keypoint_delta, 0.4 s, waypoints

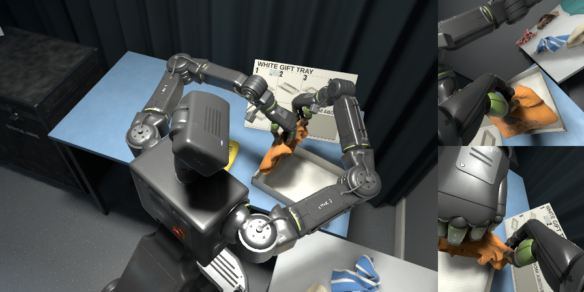R 301 850 809, 2 100 -3, -69 4 73, 4, tips 14 31 124, 22 50 126, 4 50 127, -13 47 122, -27 49 109. L 229 848 711, 9 100 -3, -92 10 37, 1, tips 22 -40 123, 23 -59 126, 7 -54 127, -13 -50 123, -28 -49 110. Base. Camera 1892, 1 78 63, 100 -1 0

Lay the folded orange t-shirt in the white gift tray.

R498500503498500502504500496t506538482i497477489m501487492r500501500l500501500 L497500502505500498497500502t498467483i497522490m498514492r500503499l500500500 B500487491
